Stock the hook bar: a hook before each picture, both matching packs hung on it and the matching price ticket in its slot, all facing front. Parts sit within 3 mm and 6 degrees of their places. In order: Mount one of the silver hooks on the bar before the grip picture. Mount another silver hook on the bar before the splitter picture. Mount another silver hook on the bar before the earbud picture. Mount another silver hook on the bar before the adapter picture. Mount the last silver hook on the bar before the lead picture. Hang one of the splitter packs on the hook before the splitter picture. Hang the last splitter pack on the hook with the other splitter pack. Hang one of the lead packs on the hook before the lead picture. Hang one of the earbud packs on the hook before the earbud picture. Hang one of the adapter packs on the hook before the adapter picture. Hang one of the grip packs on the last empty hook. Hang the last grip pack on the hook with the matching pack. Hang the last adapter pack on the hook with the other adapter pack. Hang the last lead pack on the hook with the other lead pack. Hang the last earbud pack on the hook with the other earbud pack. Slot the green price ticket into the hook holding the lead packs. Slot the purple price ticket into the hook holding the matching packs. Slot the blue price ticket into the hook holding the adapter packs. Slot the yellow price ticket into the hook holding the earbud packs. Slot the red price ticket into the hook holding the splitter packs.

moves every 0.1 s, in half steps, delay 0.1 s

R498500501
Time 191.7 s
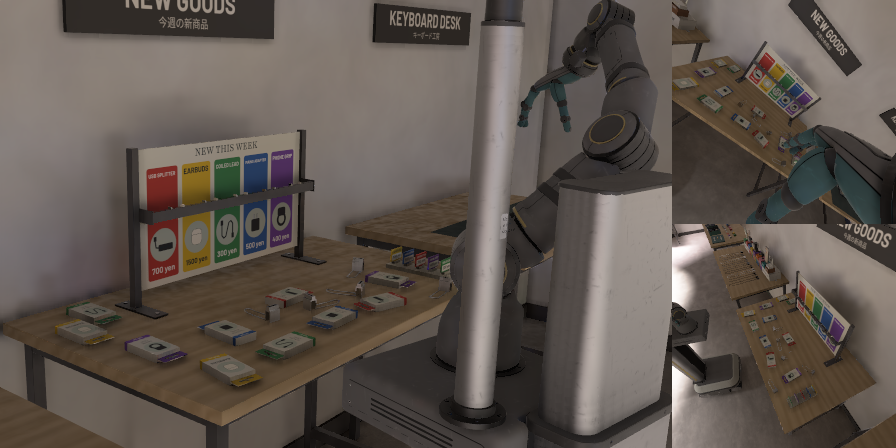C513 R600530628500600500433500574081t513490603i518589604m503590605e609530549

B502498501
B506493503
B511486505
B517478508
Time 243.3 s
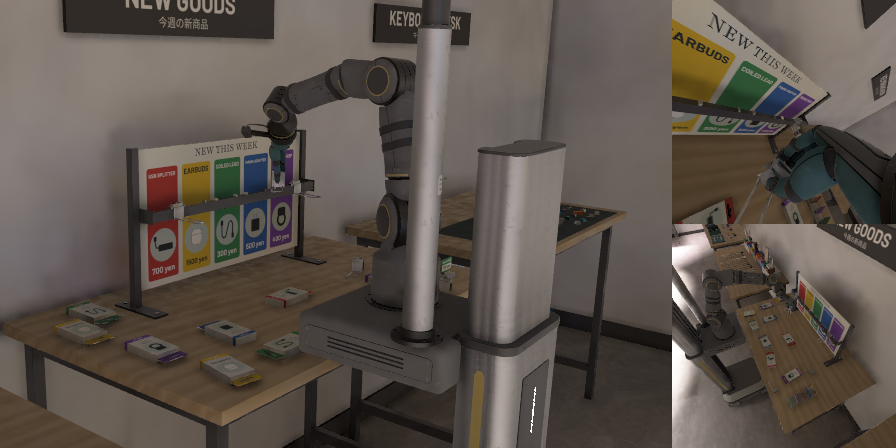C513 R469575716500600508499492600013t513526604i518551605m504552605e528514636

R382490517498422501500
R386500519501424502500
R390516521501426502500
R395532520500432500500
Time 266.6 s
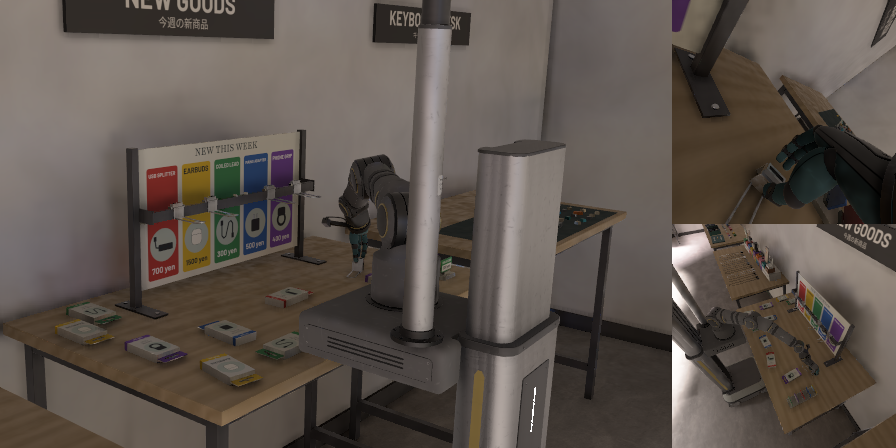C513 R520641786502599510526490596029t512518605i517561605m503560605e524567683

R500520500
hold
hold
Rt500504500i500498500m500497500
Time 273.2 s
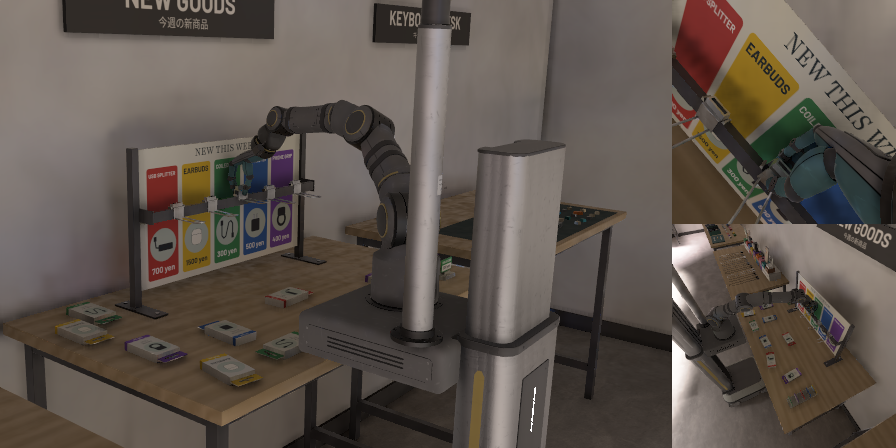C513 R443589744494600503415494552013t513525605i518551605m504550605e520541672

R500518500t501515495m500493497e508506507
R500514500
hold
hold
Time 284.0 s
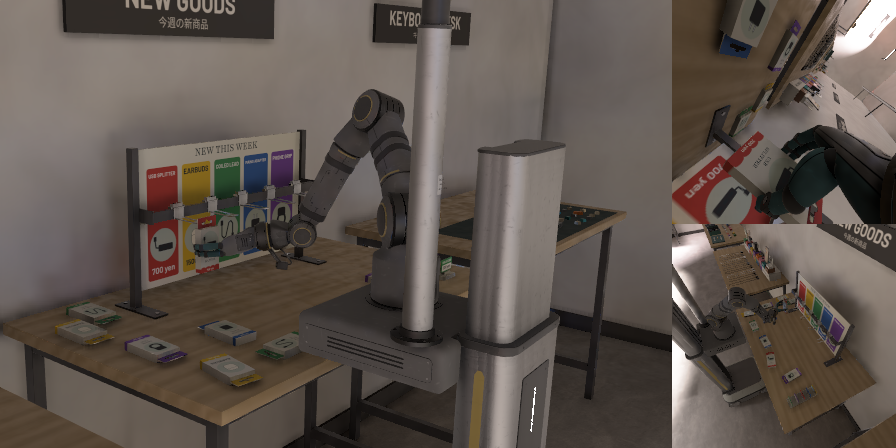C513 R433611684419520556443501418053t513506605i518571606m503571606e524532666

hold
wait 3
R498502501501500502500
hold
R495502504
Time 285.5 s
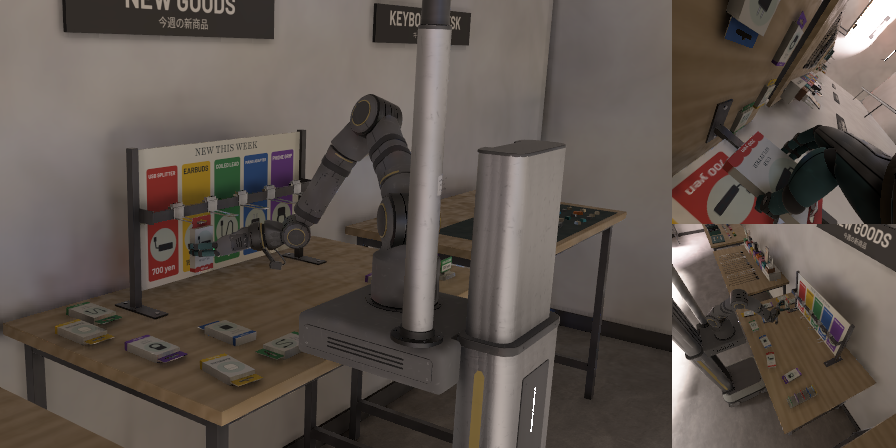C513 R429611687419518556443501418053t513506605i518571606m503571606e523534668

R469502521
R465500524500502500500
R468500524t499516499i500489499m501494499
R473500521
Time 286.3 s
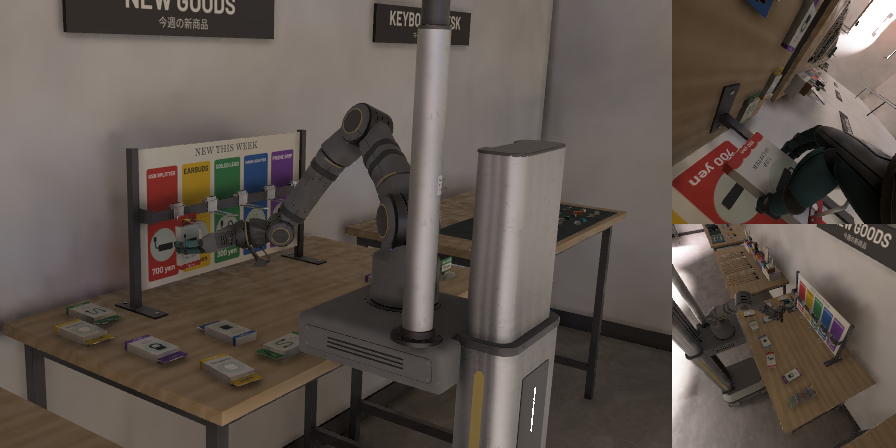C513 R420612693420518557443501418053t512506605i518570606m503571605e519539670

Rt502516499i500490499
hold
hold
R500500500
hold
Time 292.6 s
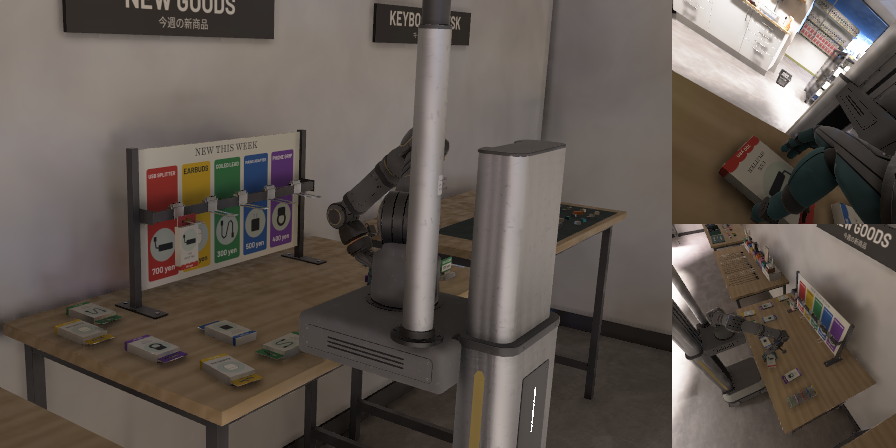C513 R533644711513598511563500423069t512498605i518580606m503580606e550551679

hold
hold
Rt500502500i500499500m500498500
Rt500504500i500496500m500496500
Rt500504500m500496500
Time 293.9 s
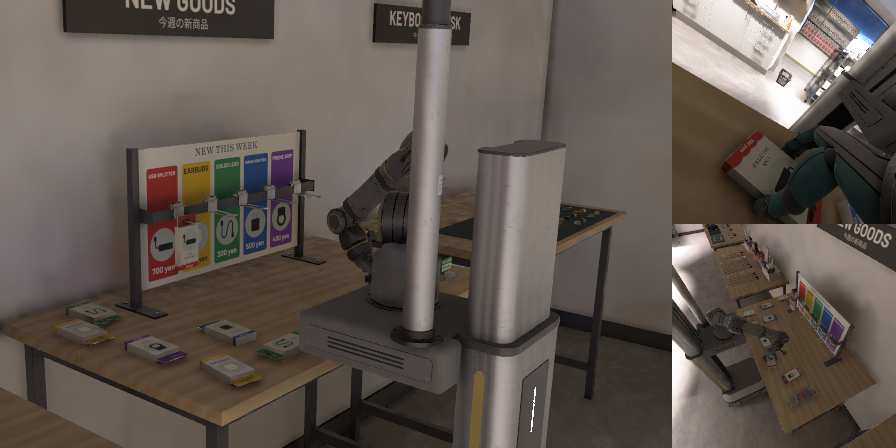C513 R534647711513599511563500423057t512503605i518571606m503573605e550552680

Rt501518499i500493500m500494500
R500498500
R500490500i499490499m500493499
R500478500
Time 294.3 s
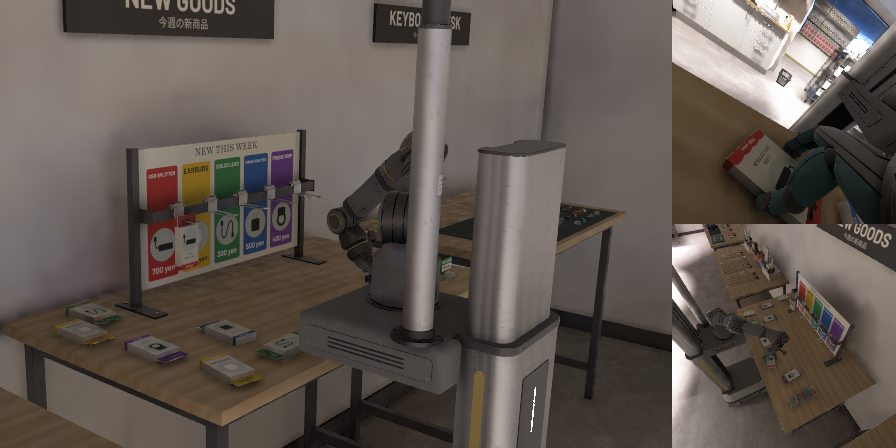C513 R534647711513599511563500423053t513507605i518572606m503572605e550552680

R500460500
R500448500t500515499
R500446500
R500454500
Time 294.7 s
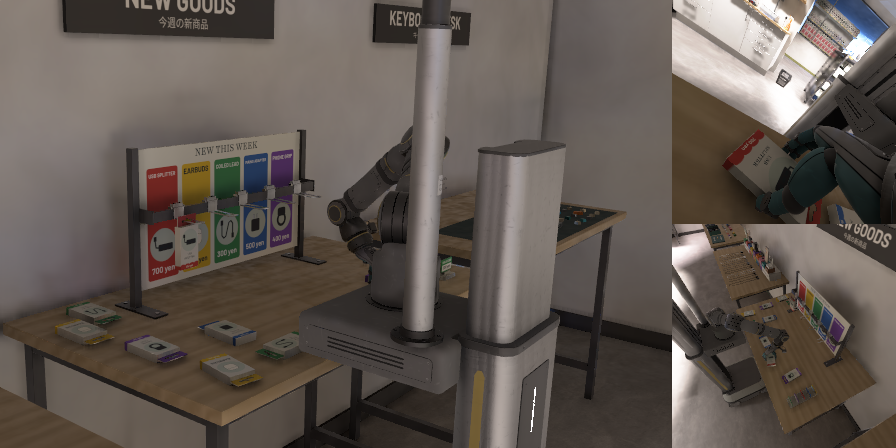C513 R534640711513599511563501423053t513506605i517571605m503571605e550549678

R498472501e505490494
hold
R500496500
hold
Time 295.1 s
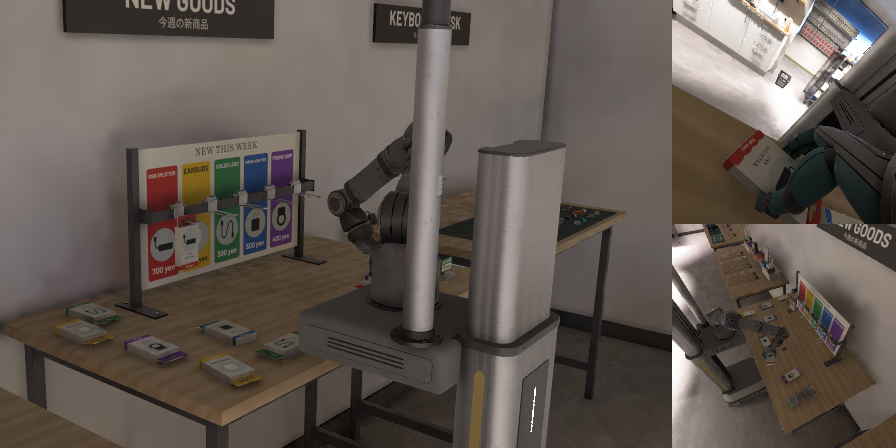C513 R534636711513599511563500423053t513506605i517571605m503571605e551546677

hold
hold
R493482498500506497500
R489464496500514497500
R479450489501530494500
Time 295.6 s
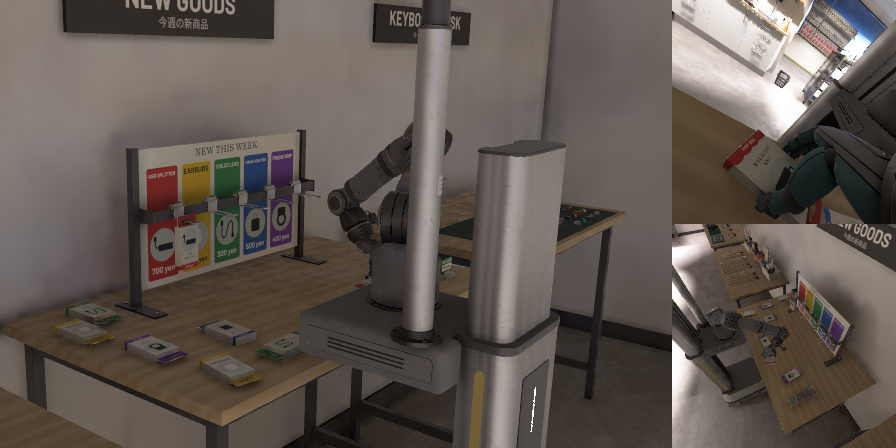C513 R534635711513599511563500422053t513506605i517571605m503571605e551545676

R474450482500544493500
R466456475499556488500
R462460476498564484500
R461466475499568478500
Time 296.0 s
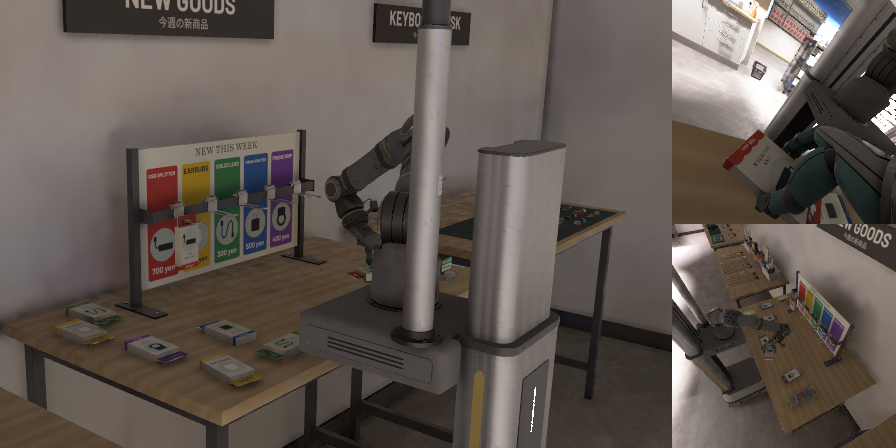C513 R529626708521598507540498408053t513506605i517571605m503571605e549543675

R462472476496568475500
R462476476494568472500
R462480476491566469500
R462480476489564466500
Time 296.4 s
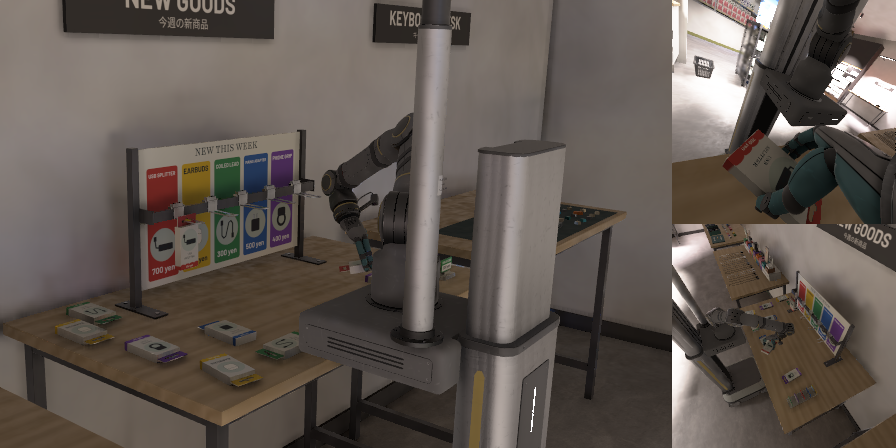C513 R523621703535593493500493400053t513506605i517571605m503571605e545544677

R459482476489562463500
R459482476488560461500
R457484477487560460500t499516499i501491500e482524513
R457484477484558457500e484526512
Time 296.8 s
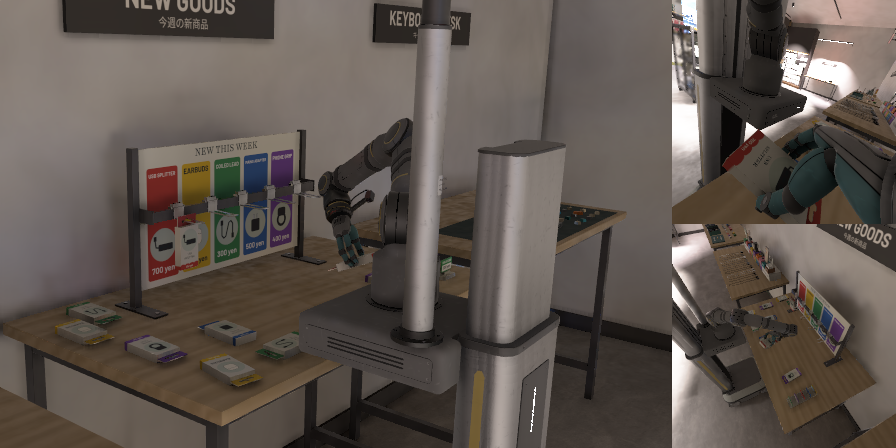C513 R517618699548583472463490408053t513506605i517571605m503571605e541548679

R456484478483556455500
R456486478482554453500
R456486478481552452500
R456488478481550452500
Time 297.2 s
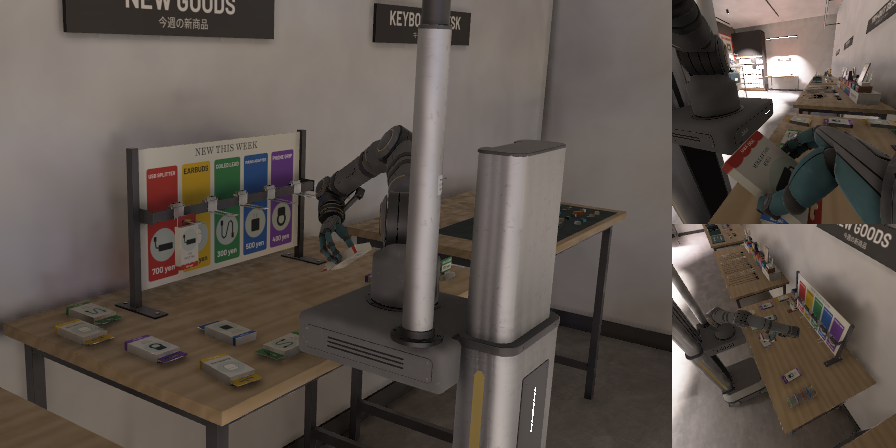C513 R509615694554566448433496426053t511506605i518571606m503572605e538552681

R457488480480550450500
R457490480478548449500t502516499
R457490480476548448500
R455492481476546448500
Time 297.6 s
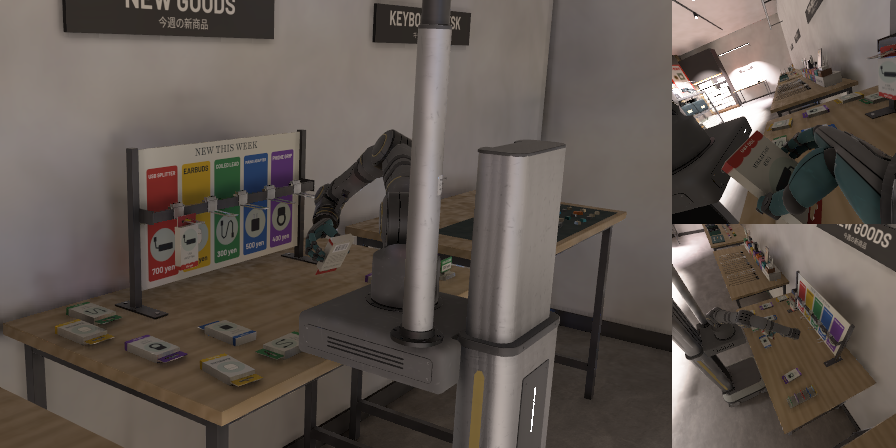C513 R502612690552542425416511447053t511506605i518571606m503572605e535554682

R455492481473544448500
R455494481473542448500
R457494480472542446500
R461494482472538451500
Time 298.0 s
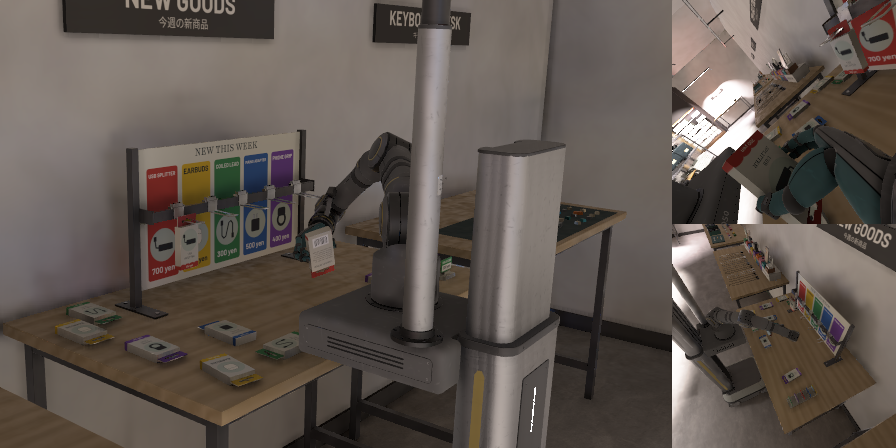C513 R494610686539514409411531467053t512506605i518571606m503571605e533556682

R466494485474532457500
R473498491480524467500
R480498493486518475500
R489498496492512486500t503516499i499491499
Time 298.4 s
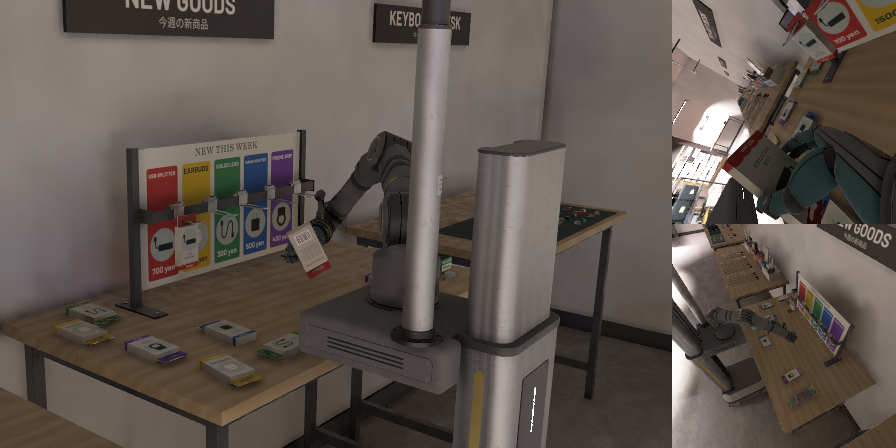C513 R488609684523493403416548477053t512506605i518571606m503571605e533555682

hold
hold
R500500500
hold
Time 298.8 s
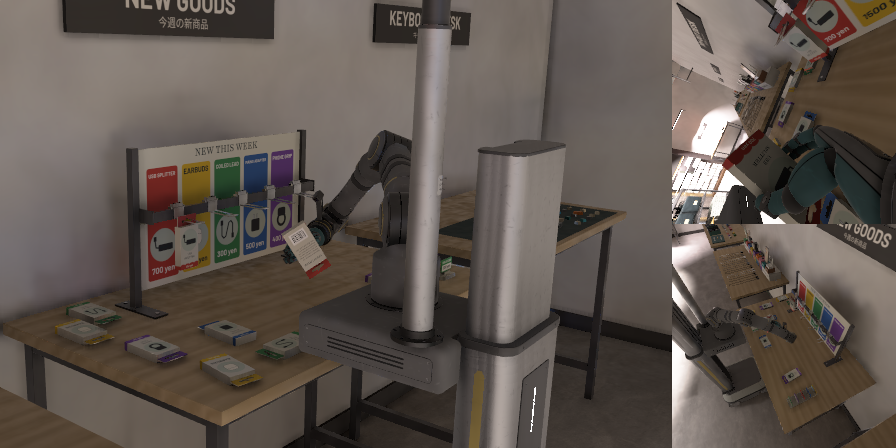C513 R487609683518490402417551479053t514506605i518571605m503571605e533554681

hold
R493498498497504492500t500516499
R486498495491510484500
R478498491482518473500
R472498489475524464500
R465498487468530454500
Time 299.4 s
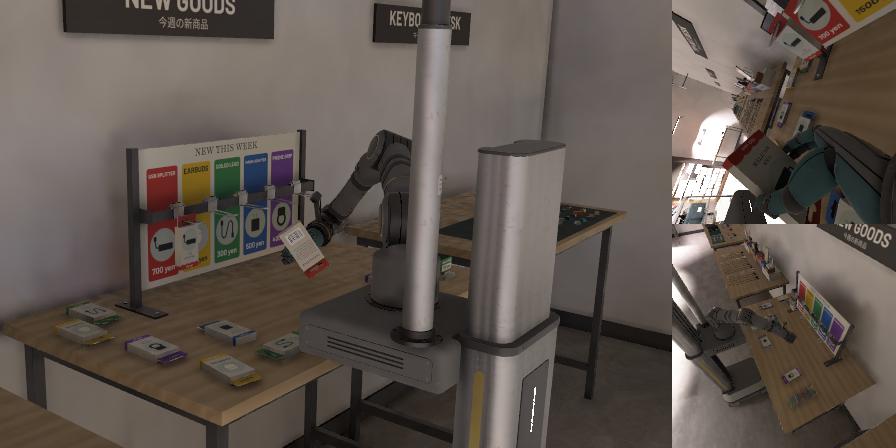C513 R485608682513484402420556480053t513506605i518571605m503571605e532554681

R461498485464534449500
R458500484460536447500
R458500484459536446500
R459500486457536447500
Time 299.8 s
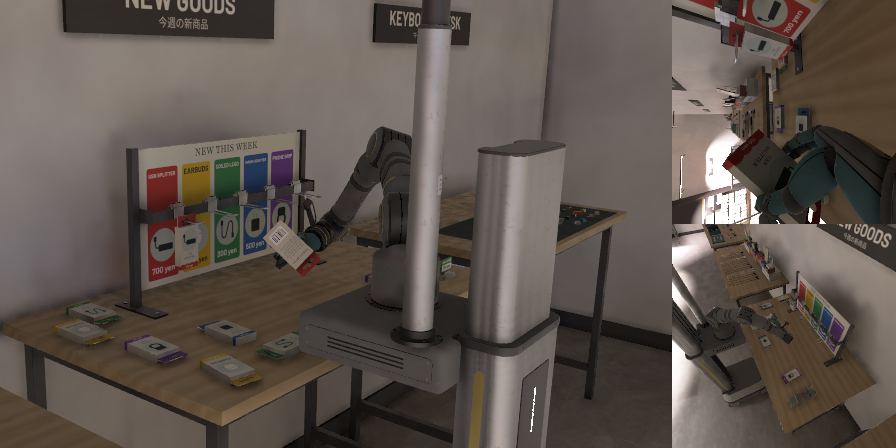C513 R478607680488465407434573481053t513506605i518571605m503571605e532552680

R460500487456536448500
R460500487454536450500
R462500489452536451500
R462502489451534452500t499516499
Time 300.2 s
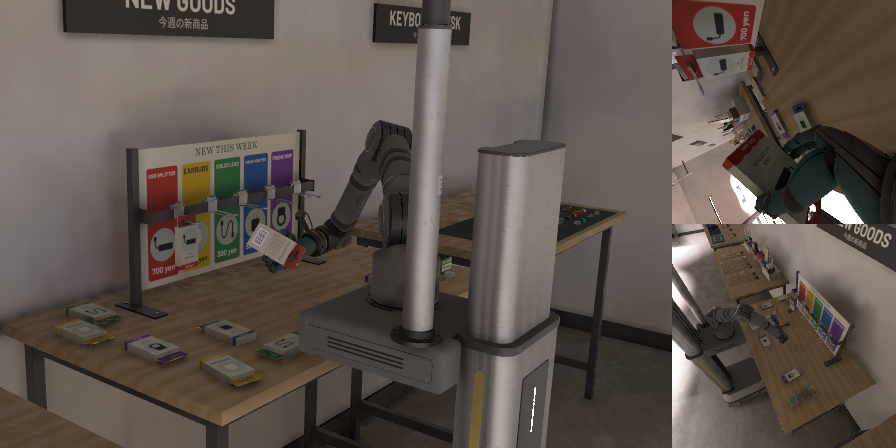C513 R470607679457451425454584472053t513506605i518571605m503571605e531548678

R463502491450534455500
R464502489449534456500
R464500489449534456500
R466502491446534458500
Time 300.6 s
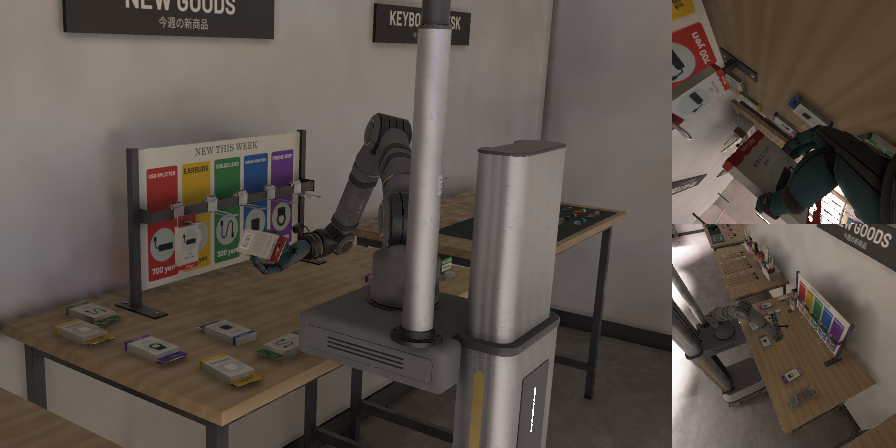C513 R462607678430448451469584454053t512506605i518571605m503571605e530543676

R464502492444534460500
R465502494444536462500
R466502495442536464500
R466502495442536466500
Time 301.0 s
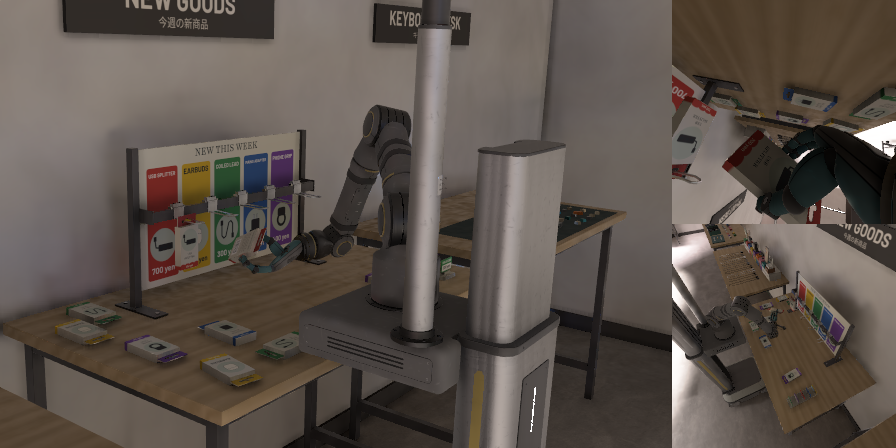C513 R456608677412456484476572434053t512506605i518571605m503571605e529539673

R468502497441536469500
R469502499440536470500
R468502501439536473500
R466502501439538476500
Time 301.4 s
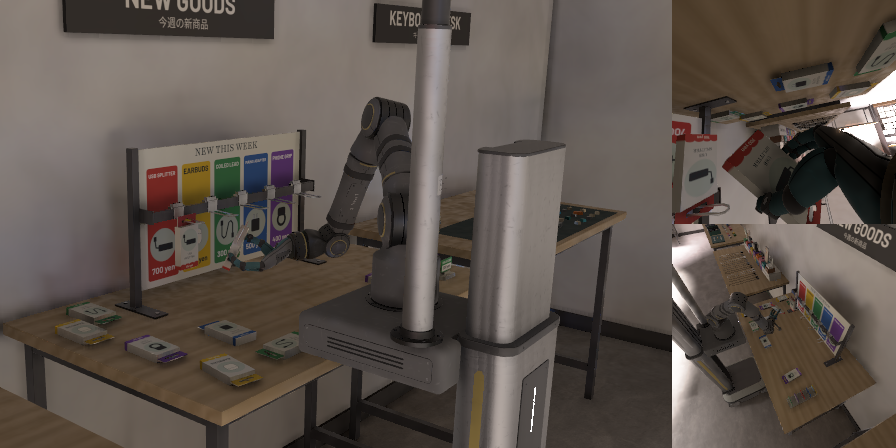C513 R450609678405473516472550418053t512506605i518571605m503571605e528535670

R462502503439538479500
R458502507438538482500
R454502510441536485500
R452504514450532490500
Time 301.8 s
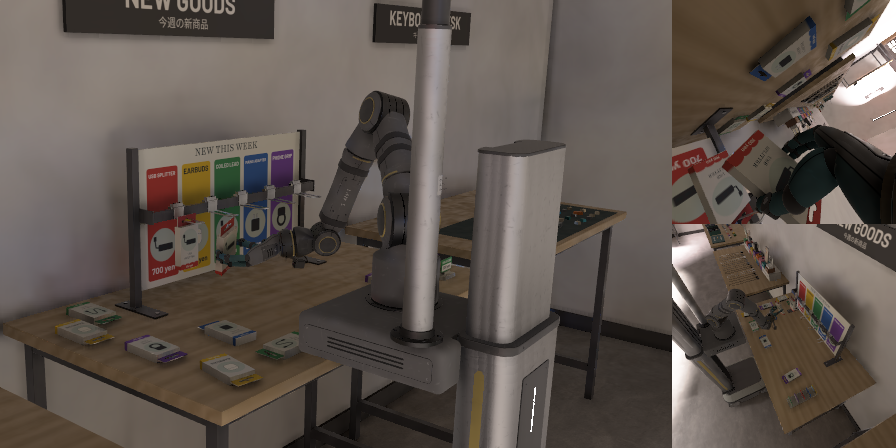C513 R444610679410496542458524412053t512506605i518571605m503571605e527532667

R455502517461526492500
R457502520474518495500t501516499
R461500522483510498500
R474500515
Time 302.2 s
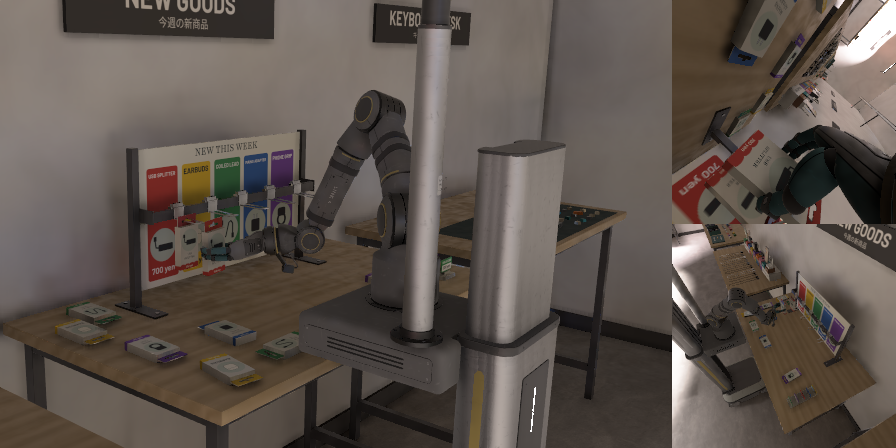C513 R436611682418514555445504417053t512506605i518571605m503571605e525532666

hold
hold
hold
hold
hold
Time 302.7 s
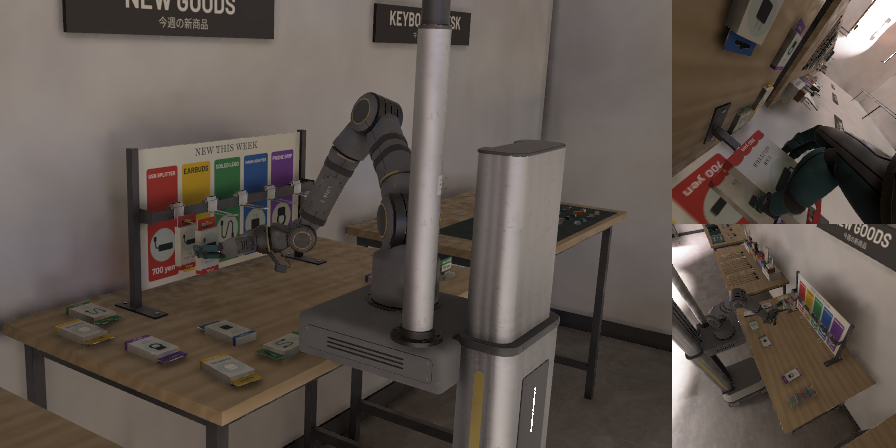C513 R433611684419516556443501418053t512506605i518571605m503571605e524533667

hold
R495500504500502500500
R490500507500504500500
R487500510
R487500510
R487500510
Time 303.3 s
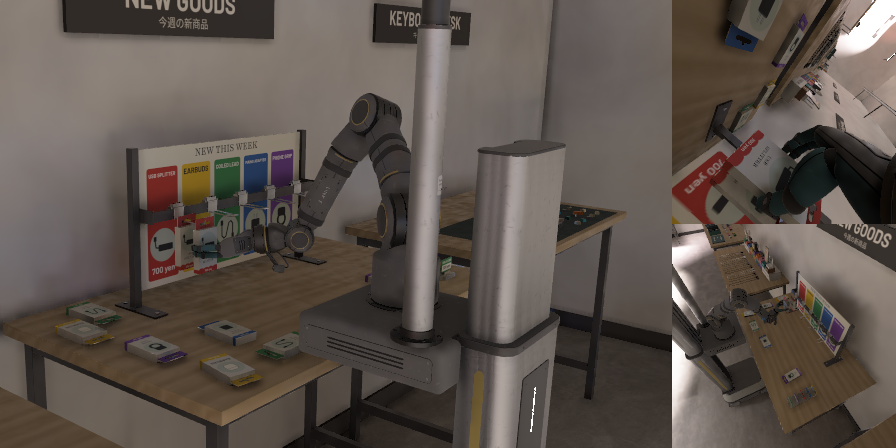C513 R432612685420516558442501419053t512506605i518571605m503571605e523534667

R486500511
R482502513
R479504516
R478504517
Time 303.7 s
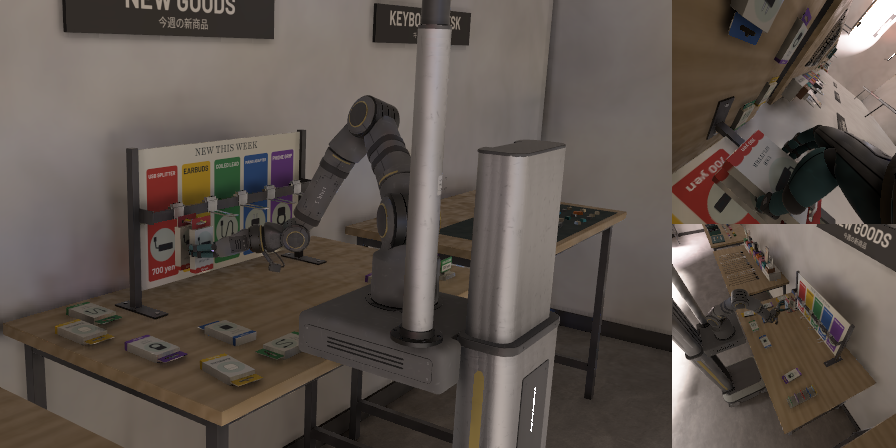C513 R429612687420516558442501419053t512506605i518571605m503571605e522535668

R478502517
R479500516
R484498512
R490500507
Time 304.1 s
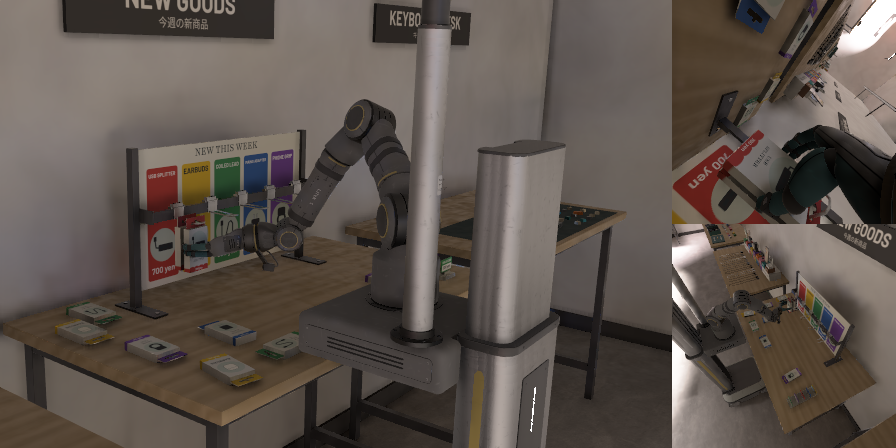C513 R425612690420516558442501419053t512506605i518571605m503571605e520537669

hold
hold
hold
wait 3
Rt501508500i500496500m500497499
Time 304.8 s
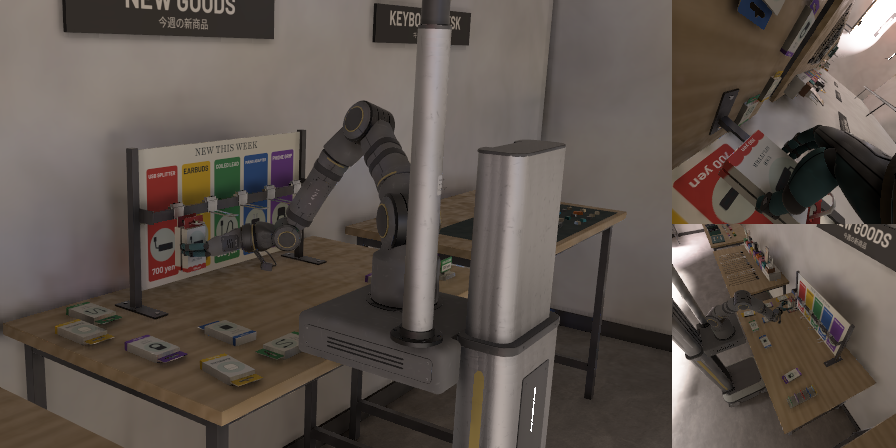C513 R424612691420516558442501419053t512506605i518571605m503571605e520538670

Rt499500500i500499500m500499500
Rt500499500i500501500m500501500
Rt500499500i500502500m500502500
Rt500499500i500502500m500503500
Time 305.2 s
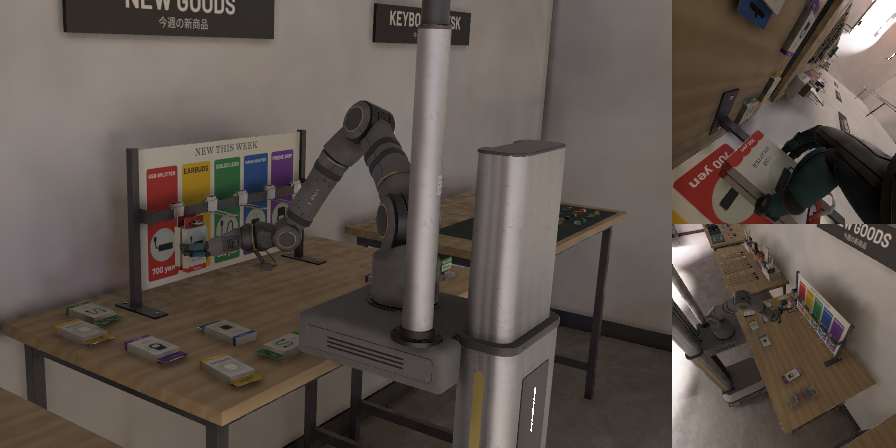C513 R424612691420516558442501419056t512504605i518572605m503572605e520538670

Rt500498500i500503500m500503500
Rt500495500i500506500m500506500
Rt500497500
Rm500503500
hold
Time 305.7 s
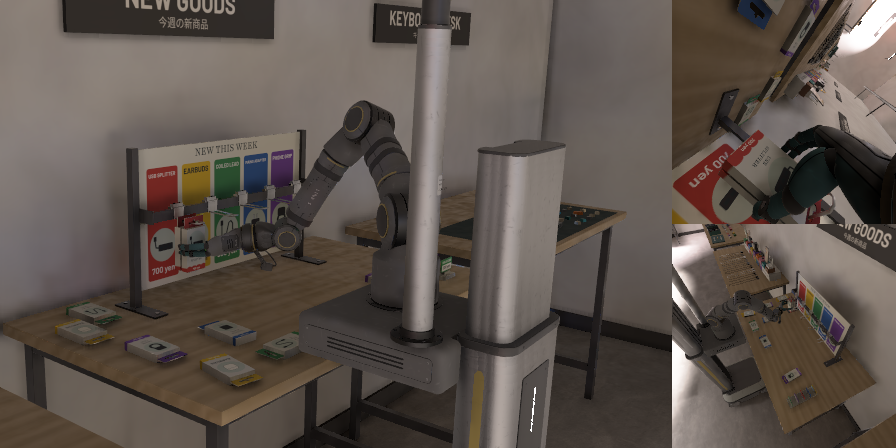C513 R424612691420516558442501419066t512500605i518578605m503578605e520538670

R508500497
R520500490
R545500483
R569500482
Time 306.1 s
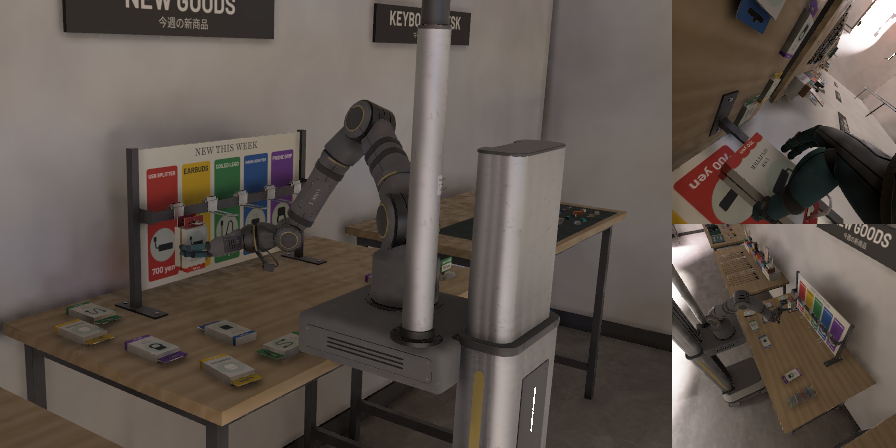C513 R426613690420516558442501419067t512500605i518579605m503579605e520537669

R599500485
R626500490
R642500492
R652498492
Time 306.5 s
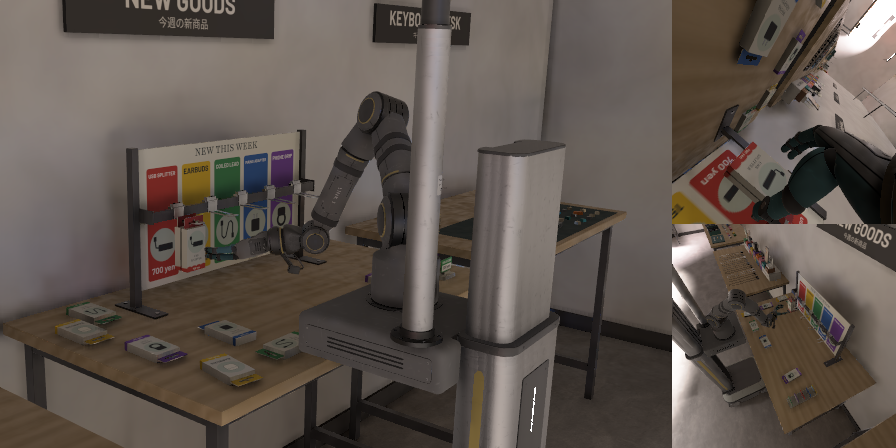C513 R443613687420516558442501419067t512500605i518579605m503579605e527533667

R655498493
R656498494
R656500494
R655500495
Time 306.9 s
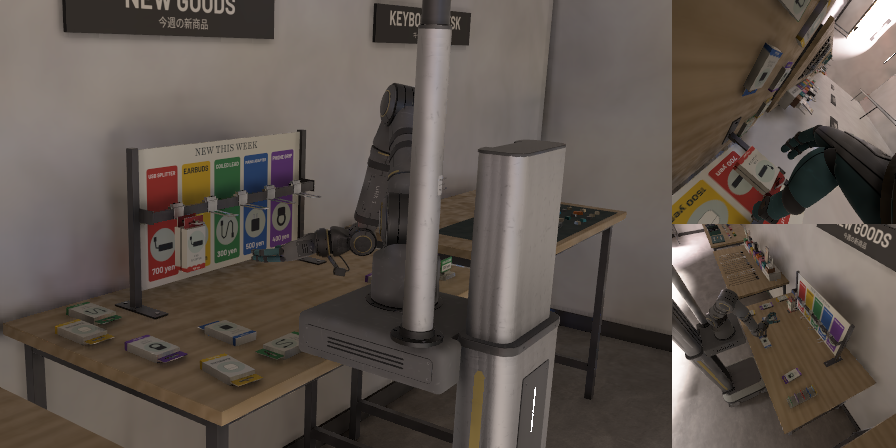C513 R470612685420516558441501419067t512500605i518579605m503579605e537527663

R648500496
R635500495
R612500495
R583502497
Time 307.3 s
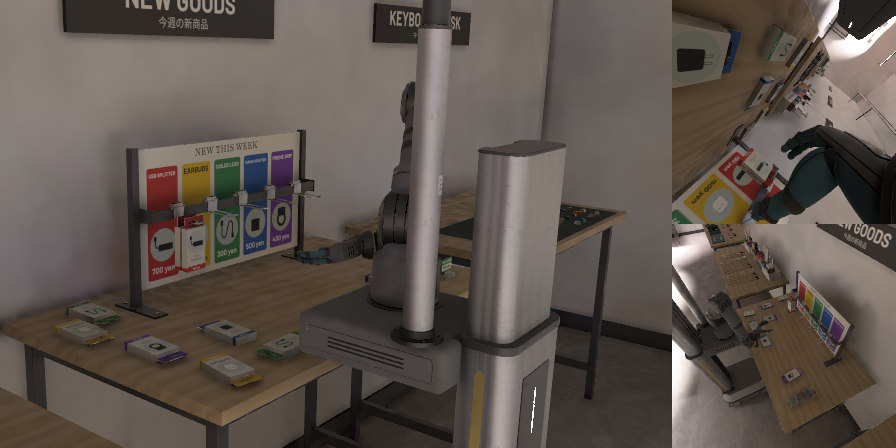C513 R494612684420516558441501419067t512500605i518579605m503579605e547526661

R554502499
hold
hold
R501500502
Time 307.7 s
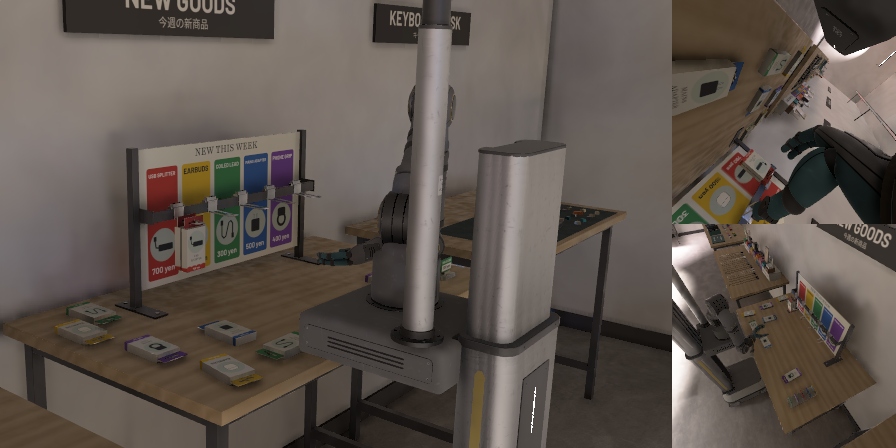C513 R503613684420516558442501419067t512500605i518579605m503579605e551526660

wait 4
R497500502
hold
hold
hold
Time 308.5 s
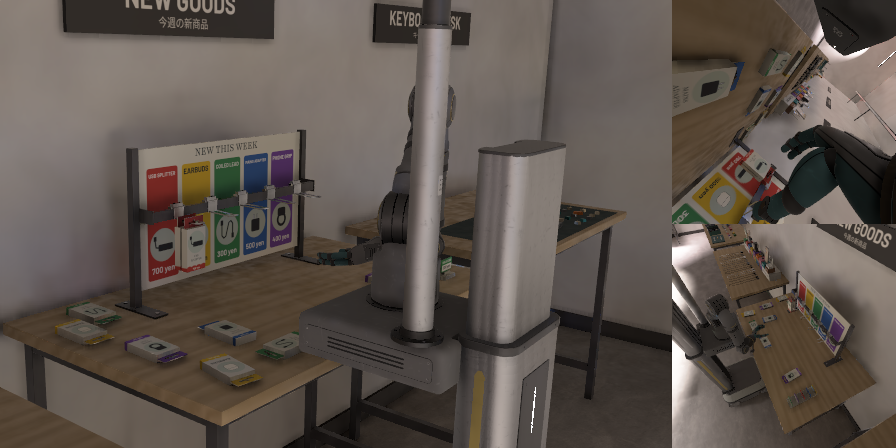C513 R503613684420516558442501419067t512500605i518579605m503579605e551526660

hold
B503500500
B513500500
B527500500
B541499500
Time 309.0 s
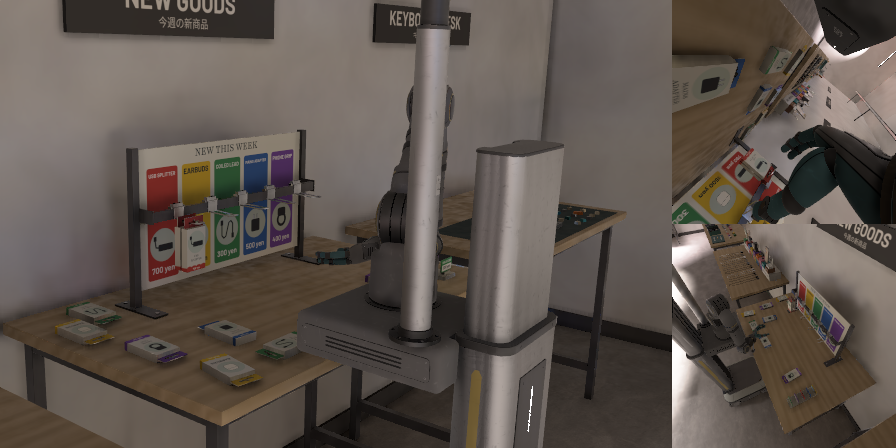C513 R501612685420515558442501419067t512500605i518579605m503579605e549526661

B552499500
B560499500
B564499499
B564499499
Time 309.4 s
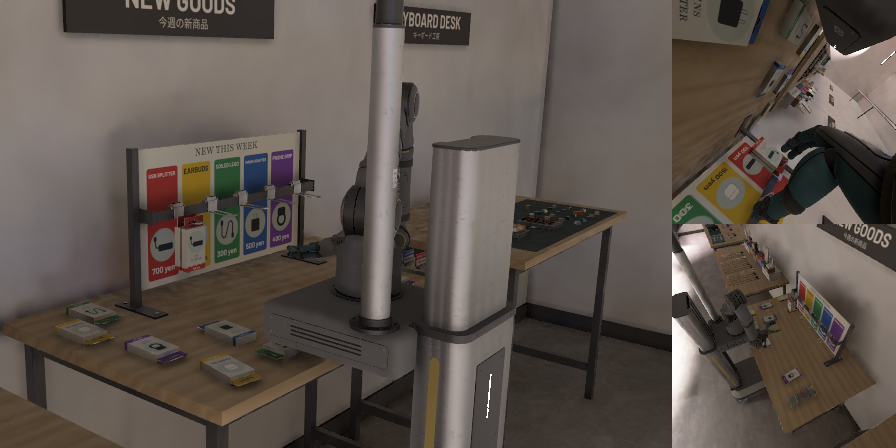C513 R483613699420516558442501419067t512500605i518579605m503579605e533526673

B560500500
B552500500
B541499500
B528499500
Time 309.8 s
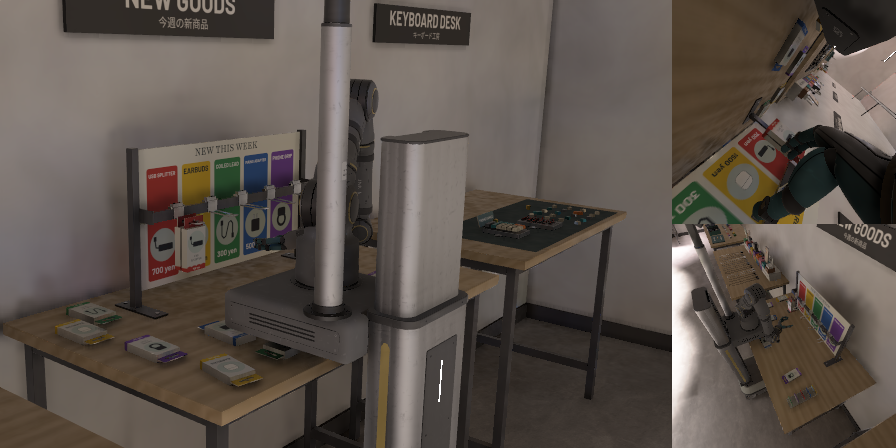C513 R463613713420516558441501419067t512500605i518579605m503579605e513526687

B514500500
hold
hold
hold
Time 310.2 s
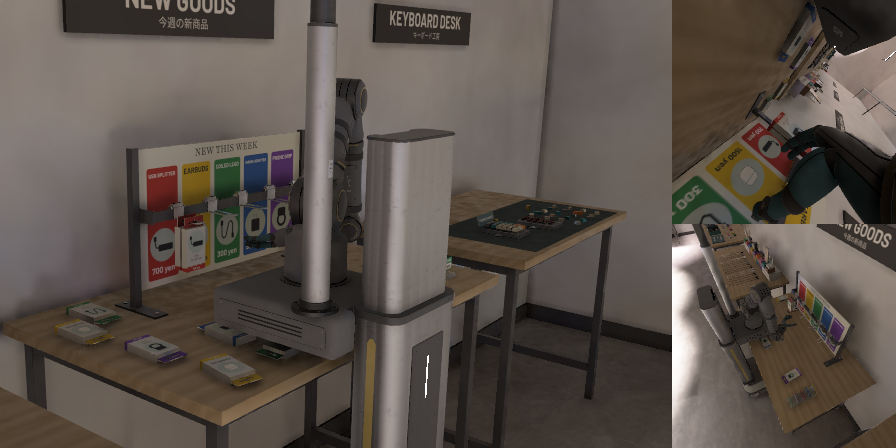C513 R459613716420516558441501419067t512500605i518579605m503579605e507526692

hold
hold
hold
R503494480500496500500t500498500i500501500m500502500
R506486458502490499500
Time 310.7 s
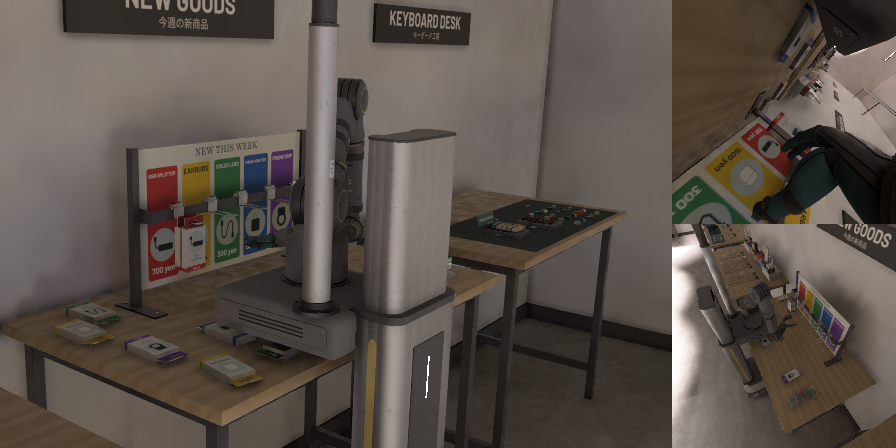C513 R459613716420516558441501419067t512500605i518579605m503579605e507526692

R511476429504474499500i500501500
R515468413509456498500
R515464411512436496500
R511462419515424493500
